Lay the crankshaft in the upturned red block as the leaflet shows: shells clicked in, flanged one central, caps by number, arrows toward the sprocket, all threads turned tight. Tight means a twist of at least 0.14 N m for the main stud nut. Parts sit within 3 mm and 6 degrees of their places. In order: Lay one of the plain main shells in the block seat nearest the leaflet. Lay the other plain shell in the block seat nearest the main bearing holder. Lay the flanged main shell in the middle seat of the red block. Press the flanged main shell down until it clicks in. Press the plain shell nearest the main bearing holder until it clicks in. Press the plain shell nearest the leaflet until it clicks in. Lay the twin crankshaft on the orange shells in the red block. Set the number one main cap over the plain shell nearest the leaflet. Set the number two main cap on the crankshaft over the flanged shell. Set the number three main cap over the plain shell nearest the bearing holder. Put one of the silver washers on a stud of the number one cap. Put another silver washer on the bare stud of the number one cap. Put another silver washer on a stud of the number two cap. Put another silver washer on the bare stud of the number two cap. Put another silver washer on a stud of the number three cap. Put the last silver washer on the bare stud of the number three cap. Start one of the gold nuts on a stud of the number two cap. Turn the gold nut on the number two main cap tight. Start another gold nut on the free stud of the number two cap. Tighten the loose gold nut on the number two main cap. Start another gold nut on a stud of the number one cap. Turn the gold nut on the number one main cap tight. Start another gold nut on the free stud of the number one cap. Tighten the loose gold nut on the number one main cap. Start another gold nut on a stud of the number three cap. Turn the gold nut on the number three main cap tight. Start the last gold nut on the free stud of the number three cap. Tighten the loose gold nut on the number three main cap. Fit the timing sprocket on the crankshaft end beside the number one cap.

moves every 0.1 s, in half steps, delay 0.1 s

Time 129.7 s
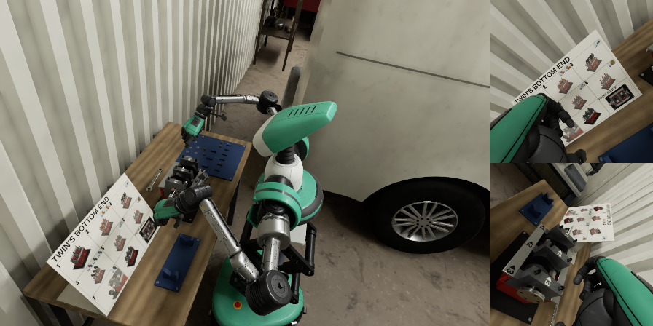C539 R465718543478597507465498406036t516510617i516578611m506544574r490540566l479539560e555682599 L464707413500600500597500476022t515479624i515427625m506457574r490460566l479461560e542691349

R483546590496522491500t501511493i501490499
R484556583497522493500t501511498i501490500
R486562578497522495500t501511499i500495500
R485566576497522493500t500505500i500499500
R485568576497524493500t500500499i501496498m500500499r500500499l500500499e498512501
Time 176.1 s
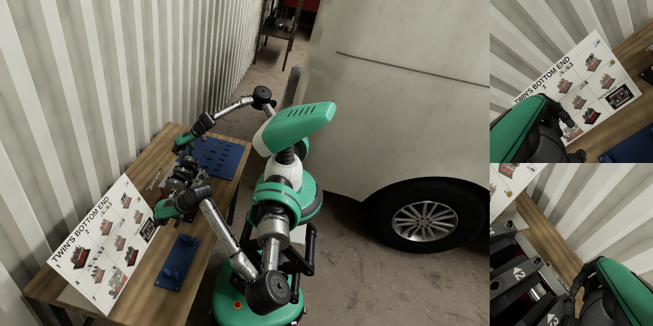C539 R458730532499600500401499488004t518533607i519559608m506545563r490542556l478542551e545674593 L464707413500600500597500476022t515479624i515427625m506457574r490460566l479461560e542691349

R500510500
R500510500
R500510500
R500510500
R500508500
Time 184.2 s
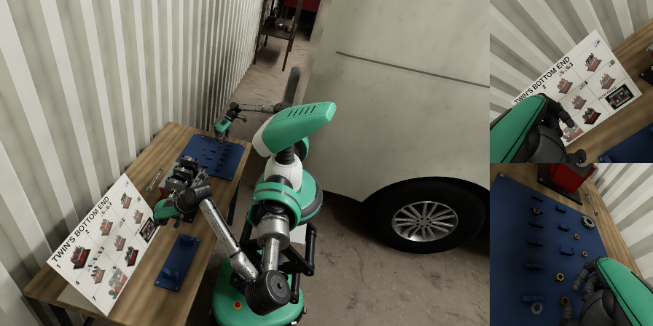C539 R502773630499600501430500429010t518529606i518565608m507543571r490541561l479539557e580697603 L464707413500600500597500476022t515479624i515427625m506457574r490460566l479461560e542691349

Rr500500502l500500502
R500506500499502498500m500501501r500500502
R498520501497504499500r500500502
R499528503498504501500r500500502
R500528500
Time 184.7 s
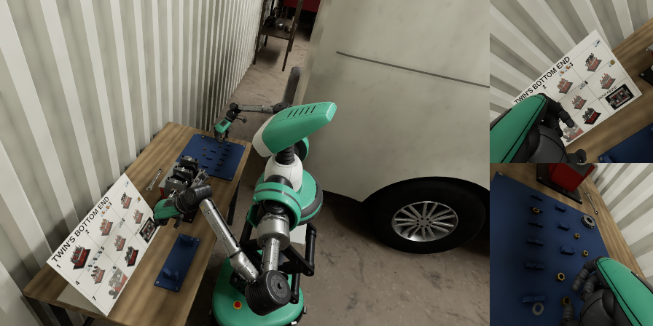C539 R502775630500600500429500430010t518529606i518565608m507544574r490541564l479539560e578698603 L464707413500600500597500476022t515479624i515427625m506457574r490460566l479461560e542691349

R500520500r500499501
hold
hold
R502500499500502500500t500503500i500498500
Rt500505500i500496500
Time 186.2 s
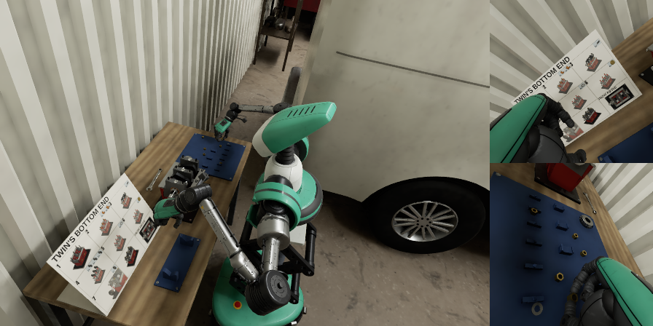C539 R502773630499600500429499430002t517534606i518559607m507544572r490540563l479539557e580697603 L464707413500600500597500476022t515479624i515427625m506457574r490460566l479461560e542691349

R499536498m500500497r500500497l500500498
R498526501t500504498m500500497r500500497l500500498
R502516499t500505498i500496498m500500497l500500498
Rm500500497r500501497l500501498
hold
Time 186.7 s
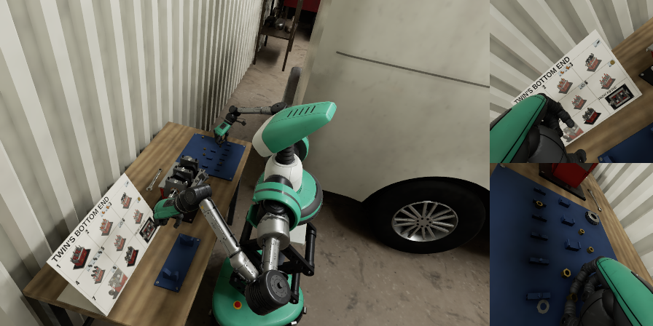C539 R502779630500600500430500429002t518534606i519558607m507544567r491540559l479540554e577698603 L464707413500600500597500476022t515479624i515427625m506457574r490460566l479461560e542691349

Rm500500497l500501498
Rt500503499m500500498
Rt500501500i500499500m500500501l500500501
Rt500499500i500501500r500500501
Rt500499500i500502500
R500496500t500498500i500502500
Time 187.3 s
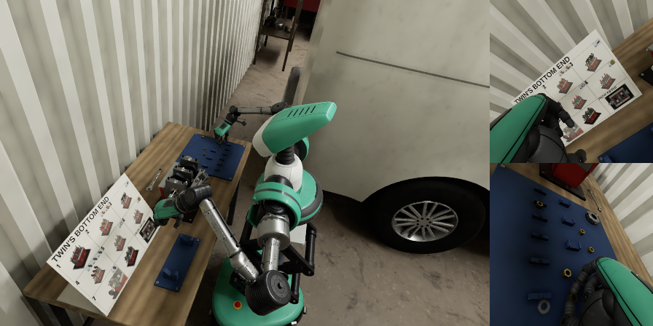C539 R502779630499600500430500429003t518533606i518559608m507544565r491541557l478541553e577698603 L464707413500600500597500476022t515479624i515427625m506457574r490460566l479461560e542691349

R500482500500502500500t500497501i499503500
R504468500500508500500t500497500
R514472498500522500500i500503500m500500503r500500502l500500502
R523484498500538500500i500502500m500499505r500499504l500500503
R530492499500552500500m500500506
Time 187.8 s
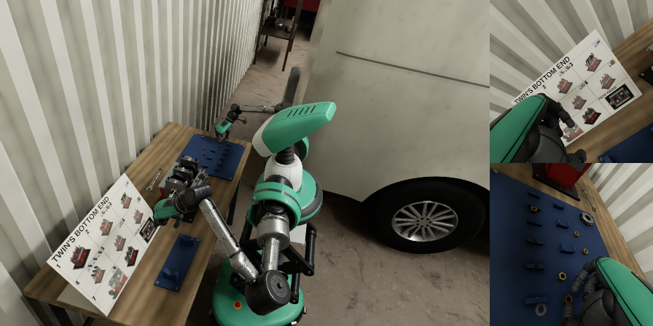C539 R504774630500600501424500435008t518530606i518563608m507544566r491541559l478541553e583697603 L464707413500600500597500476022t515479624i515427625m506457574r490460566l479461560e542691349

R534494497501558502500m500500505r500498503
R531494496501552502500r500500502l500500502e577504477
R525496497498544501500m500500502r499501504l501499503e558504482
R519502498498534501500e538502487
R513508498500522500500r500500502l501499502e524500491
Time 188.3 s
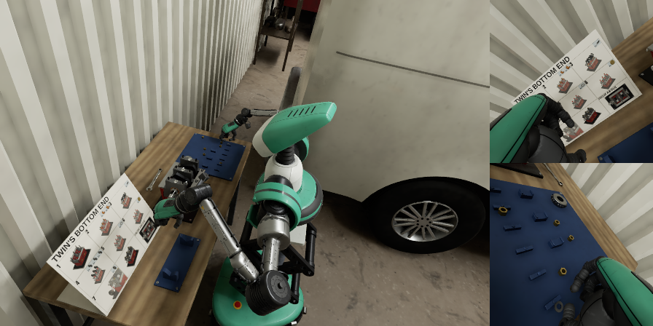C539 R512772630500600501403500477009t518530606i518564608m507544573r490540564l478540557e603698598 L464707413500600500597500476022t515479624i515427625m506457574r490460566l479461560e542691349

R506508499500510500500l500499501
R503502501500504500500
hold
hold
R501514497
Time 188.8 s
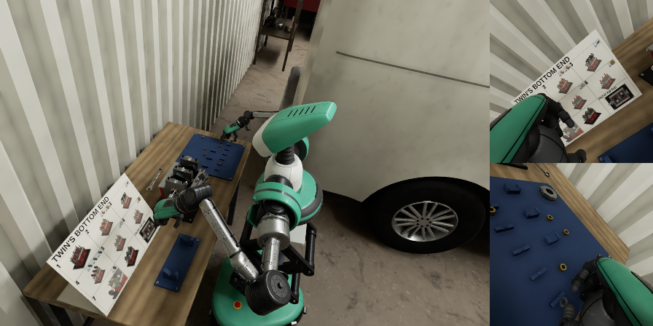C539 R514774630499600501401500488009t518530606i518564608m507544574r490540566l479539560e606698597 L464707413500600500597500476022t515479624i515427625m506457574r490460566l479461560e542691349

R501526497500498500500
R500526500
R500522500
hold
R502504499
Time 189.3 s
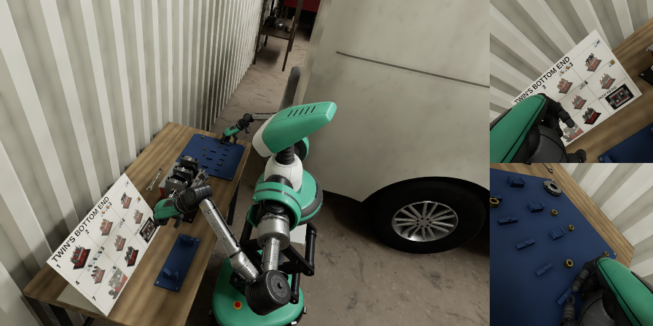C539 R514779629499600501401500487009t518530606i518564607m507544574r490540566l479539560e604698598 L464707413500600500597500476022t515479624i515427625m506457574r490460566l479461560e542691349

hold
hold
Rt500505501i500496501
hold
Rt500504500
Rt500502500i500501500
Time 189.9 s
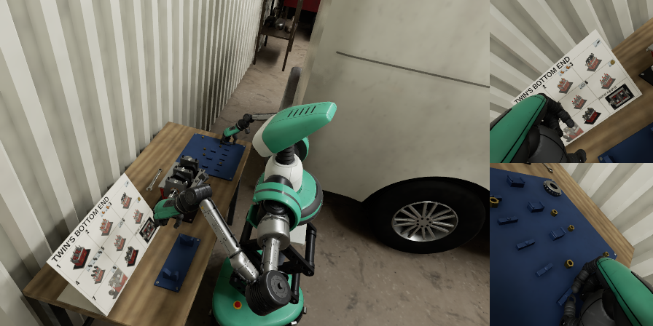C539 R513779629499600501401499487004t518533607i518562608m507544574r490540566l479539560e604698598 L464707412500600500597500476022t515479624i515427625m506457574r490460566l479461560e542691349

hold
Rt500501500
Rt500502500
hold
Rt500502500
Rt500498500i500499500
Rt500500499i500497499m500500498r500501498l500500498
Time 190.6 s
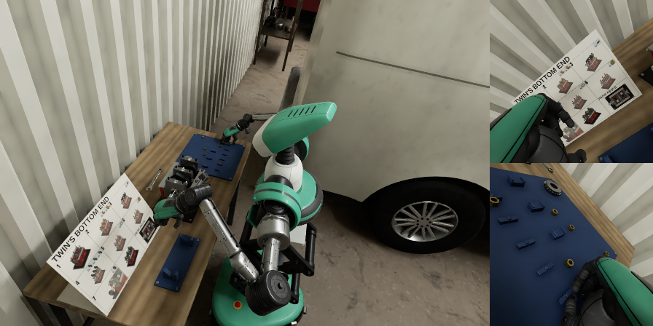C539 R514779629499600501401499487001t518537606i518563607m507544574r490540566l479539560e605698598 L464707413500600500597500476022t515479624i515427625m506457574r490460566l479461560e542691349

Rt500502498i500496499m500500497r500500497l501500497
R502496499m500500497
R502482499m500500497r500500497l501501497
R499462498i501496498m500500497r500500497
R497442493m500500497l500500498
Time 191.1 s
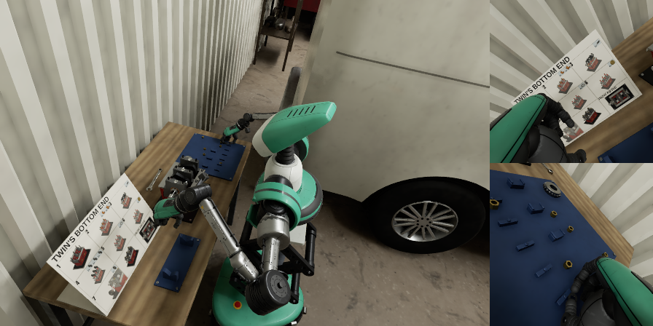C539 R514777629500600501401500487002t517536605i518562608m507544570r491540562l479539556e605698597 L464707413500600500597500476022t515479624i515427625m506457574r490460566l479461560e542691349

R489432472m500500497r500500497l500500498
R479432446t501503499m500500497l500500498
R470434421m500500497r499500497l500501498
R462436405e509496496
R458440398m500501498r500501498l500501498e498500501
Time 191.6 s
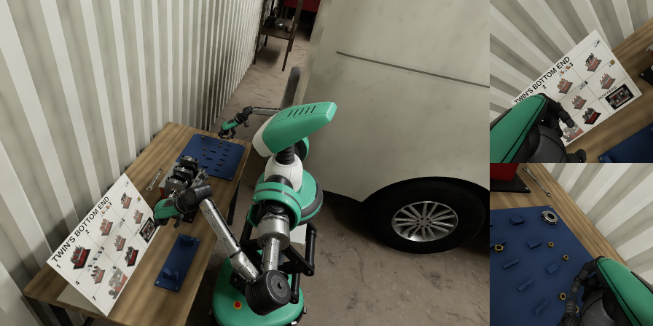C539 R509760618499600501401500487002t518535606i518561607m507544566r490540559l479540553e610695595 L464707413500600500597500476022t515479624i515427625m506457574r490460566l479461560e542691349

R457440394
R459440393
R459440395t500504498m500501499r499502499l500501499
R459440395
R459442395
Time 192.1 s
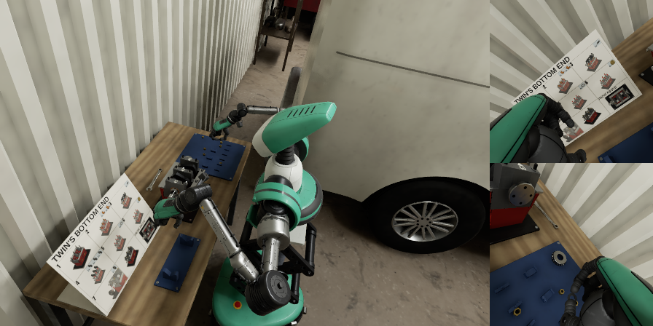C539 R497742587500600502401500488003t518535606i518561607m507545563r490542556l478541551e606694597 L464707413500600500597500476022t515479624i515427625m506457574r490460566l479461560e542691349

R459442395
R459440395
R459442393
R459448393
R459462394e385480501
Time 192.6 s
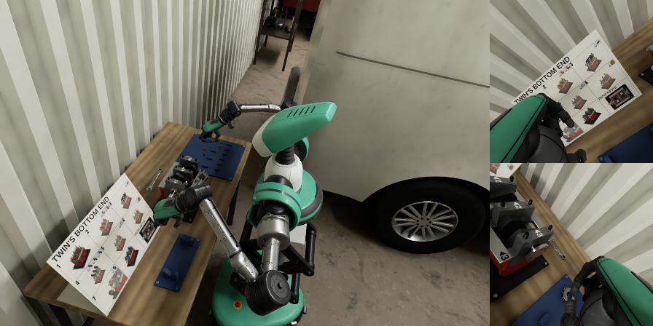C539 R487728561499600501401500488003t518535606i518561607m507546563r490542556l478542551e586693603 L464707413500600500597500476022t515479624i515427625m506457574r490460566l479461560e542691349

R456480393e386476492
R460498402
R467510416
R477518438
R487526464
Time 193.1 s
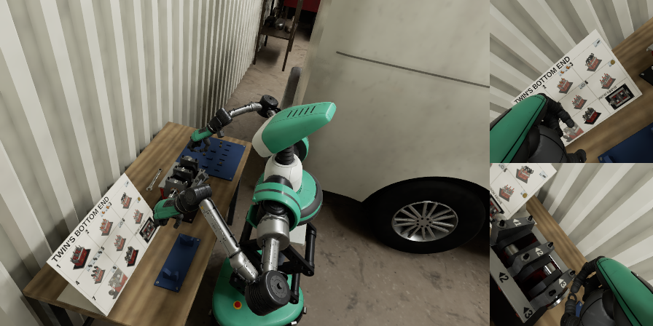C539 R476724534500600501401500488003t518535606i518561607m507546563r490542556l478542551e556689600 L464708413500600500597500476022t515479624i515427625m506457574r490460566l479461560e542691349

R495524485
hold
hold
hold
hold
R502502499
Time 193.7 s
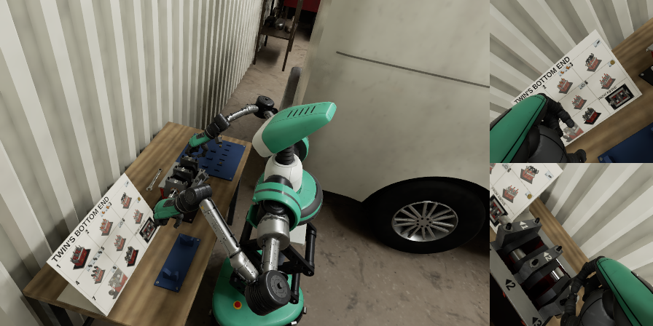C539 R474728528499600501401499488003t518535606i518561607m507546563r490542556l478542551e551690598 L464707413500600500597500476022t515479624i515427625m506457574r490460566l479461560e542691349

R502506499500502500500
R504510498
R503510496
R501510497
R502510499
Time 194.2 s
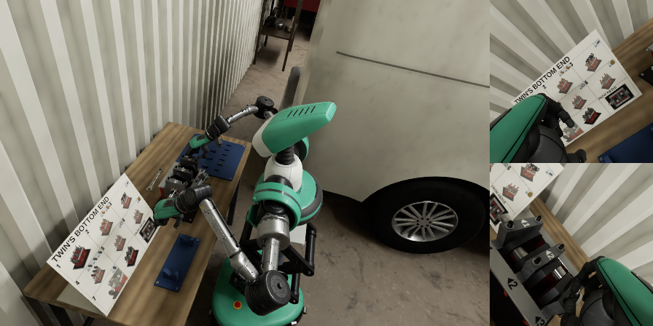C539 R474730528499600501401499489003t518535606i518561607m507546563r490542556l478542551e551690598 L464707413500600500597500476022t515479624i515427625m506457574r490460566l479461560e542691349

R502510499
R500510500
R500510500
R500510500
R500510500
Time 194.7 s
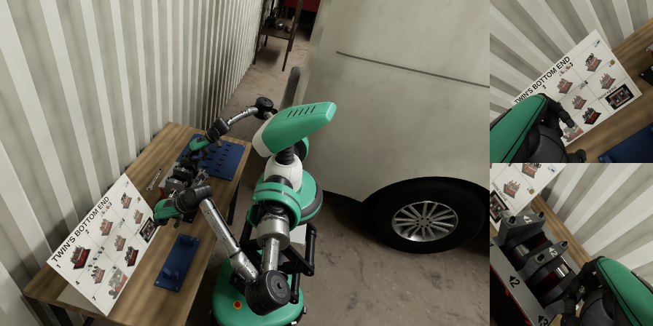C539 R474733528499600501401499489003t518535606i518561607m507546563r490542556l478542551e551691598 L464707413500600500597500476022t515479624i515427625m506457574r490460566l479461560e542691349

R500510500
R500508500
hold
R500500500
hold
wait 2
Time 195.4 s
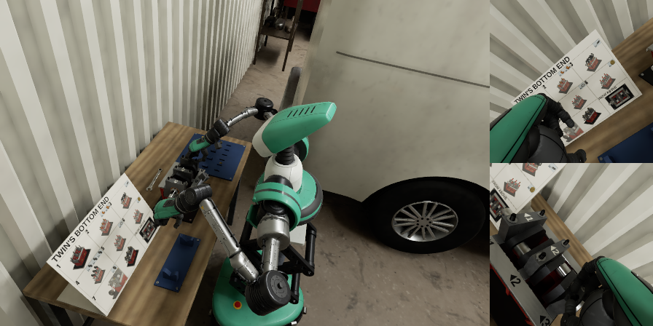C539 R474735528499600501401499489003t518535606i518561607m507546563r490542556l478542551e551692598 L464707413500600500597500476022t515479624i515427625m506457574r490460566l479461560e542691349

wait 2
Rt501502499i500498500
Rt500501500i500499500
Rt500499500i500501500
R503496501t500498500i500502500
R501480502t500497501i500503500
R500462509500498500500t500495501m500499503r500499502l500499501
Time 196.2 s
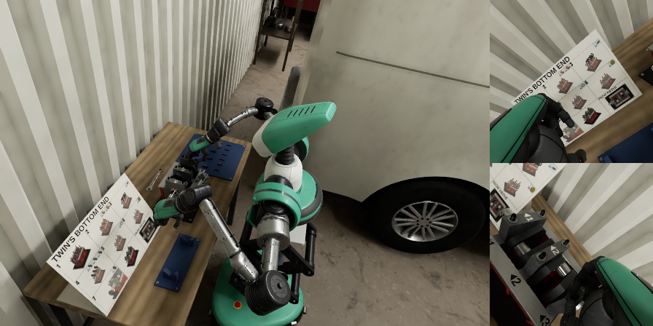C539 R475734528499600501401499489005t518534606i518562607m507546563r490542556l478542551e551692599 L464707413500600500597500476022t515479624i515427625m506457574r490460566l479461560e542691349

R501454535500494500500m500499506r501497503l501498505
R505456566500490500500t500497500r500499506l500499504
R507470594499484498500i499501501m499500506r500499504l501498504
R506488610499480498500m499499505r500500503l500499504
R505514613498480501500t500499500m500499505r500500502l501499504
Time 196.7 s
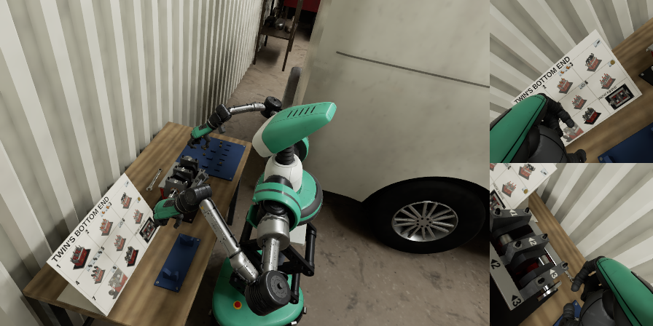C539 R475724541500600501402500481010t518530607i518564607m507544569r490540561l478540555e562691602 L464707413500600500597500476022t515479624i515427625m506457574r490460566l479461560e542691349

R505538608498480501500m500500502r500500502
R505558604500482500500m500500502r500500502
R505568599502482499500m500500501r500500502l500500501
R504570598502480499500r500500502
R504570598500480500500
